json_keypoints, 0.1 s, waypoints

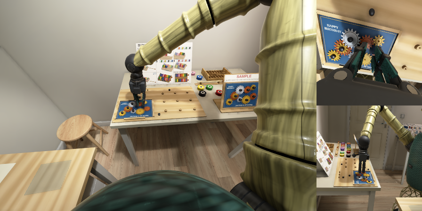R 629 -1 855, 0 0 -100, -18 -98 0, 23. Camera 130 -15 1300, 70 -13 -70, -19 -98 0
{"arm": {"points": [629.3, -0.9, 975.1, 632.7, 20.2, 855.1, 624.8, -22.0, 855.1]}}

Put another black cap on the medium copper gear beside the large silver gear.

{"arm": {"points": [675.4, -80.0, 975.1, 678.9, -59.6, 854.9, 670.5, -101.8, 855.2]}}
